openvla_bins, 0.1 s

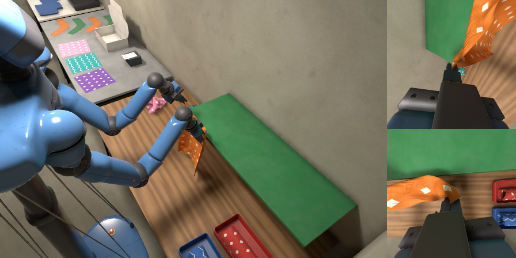R 32 48 1332, 33 49 81, 61 54 -57, 5. L -50 -146 1383, 53 30 79, -67 73 17, 2. Base. Camera 1348, 2 -70 -72

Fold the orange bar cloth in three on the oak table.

127 128 129 131 135 138 0 128 128 128 128 128 128 0 128 128 128
